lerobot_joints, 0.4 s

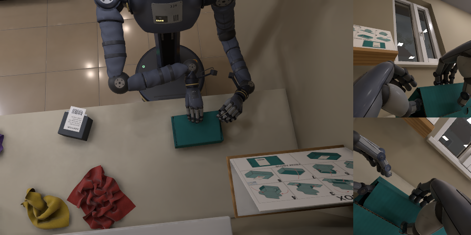R joints 67 3 -99 104 -2 -99 98, 508 100 111, 51 2 -86, 86 2 51, 48, tips 15 15 124, 21 78 125, 4 80 125, -13 77 122, -27 78 109. L joints -3 13 11 95 124 -53 -76, 518 194 122, 53 -81 -26, -45 -1 -89, 25, tips 16 -25 124, 21 -66 126, 4 -65 125, -12 -66 122, -28 -68 109. Torso joints 708. Base. Camera 800 -30 1279, -24 2 -97, 10 100 0
{"right_j1.pos": 66.8, "right_j2.pos": 3.4, "right_j3.pos": -99.3, "right_j4.pos": 104.0, "right_j5.pos": -1.9, "right_j6.pos": -99.2, "right_j7.pos": 98.5, "right_grip.pos": 50, "right_thumb_x.pos": 14.8, "right_thumb_y.pos": 15.4, "right_thumb_z.pos": 124.3, "right_index_x.pos": 20.7, "right_index_y.pos": 78.1, "right_index_z.pos": 125.2, "right_middle_x.pos": 4.1, "right_middle_y.pos": 79.5, "right_middle_z.pos": 125.5, "right_ring_x.pos": -12.7, "right_ring_y.pos": 76.8, "right_ring_z.pos": 121.8, "right_little_x.pos": -27.3, "right_little_y.pos": 77.7, "right_little_z.pos": 109.2, "left_j1.pos": -2.7, "left_j2.pos": 13.0, "left_j3.pos": 11.1, "left_j4.pos": 95.0, "left_j5.pos": 124.1, "left_j6.pos": -53.3, "left_j7.pos": -75.8, "left_grip.pos": 26, "left_thumb_x.pos": 15.6, "left_thumb_y.pos": -25.2, "left_thumb_z.pos": 124.2, "left_index_x.pos": 20.5, "left_index_y.pos": -66.0, "left_index_z.pos": 125.6, "left_middle_x.pos": 3.7, "left_middle_y.pos": -65.1, "left_middle_z.pos": 125.2, "left_ring_x.pos": -11.9, "left_ring_y.pos": -65.9, "left_ring_z.pos": 121.6, "left_little_x.pos": -27.9, "left_little_y.pos": -67.8, "left_little_z.pos": 109.1, "t1.pos": 708.2, "forward.pos": 0.0, "left.pos": 0.0, "turn_left.pos": 0.0}

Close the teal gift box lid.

{"right_j1.pos": 66.8, "right_j2.pos": 3.9, "right_j3.pos": -94.2, "right_j4.pos": 103.9, "right_j5.pos": 9.4, "right_j6.pos": -97.7, "right_j7.pos": 95.0, "right_grip.pos": 49, "right_thumb_x.pos": 14.6, "right_thumb_y.pos": 15.1, "right_thumb_z.pos": 124.3, "right_index_x.pos": 20.7, "right_index_y.pos": 75.2, "right_index_z.pos": 124.2, "right_middle_x.pos": 4.1, "right_middle_y.pos": 78.6, "right_middle_z.pos": 124.5, "right_ring_x.pos": -12.6, "right_ring_y.pos": 77.1, "right_ring_z.pos": 121.3, "right_little_x.pos": -27.3, "right_little_y.pos": 78.2, "right_little_z.pos": 109.3, "left_j1.pos": -5.9, "left_j2.pos": 15.7, "left_j3.pos": 16.4, "left_j4.pos": 99.4, "left_j5.pos": 125.2, "left_j6.pos": -55.5, "left_j7.pos": -70.8, "left_grip.pos": 23, "left_thumb_x.pos": 15.6, "left_thumb_y.pos": -27.7, "left_thumb_z.pos": 124.2, "left_index_x.pos": 20.5, "left_index_y.pos": -66.1, "left_index_z.pos": 125.4, "left_middle_x.pos": 3.7, "left_middle_y.pos": -65.5, "left_middle_z.pos": 124.8, "left_ring_x.pos": -12.9, "left_ring_y.pos": -66.0, "left_ring_z.pos": 121.5, "left_little_x.pos": -28.3, "left_little_y.pos": -67.2, "left_little_z.pos": 109.1, "t1.pos": 707.8, "forward.pos": 0.0, "left.pos": 0.0, "turn_left.pos": 0.0}
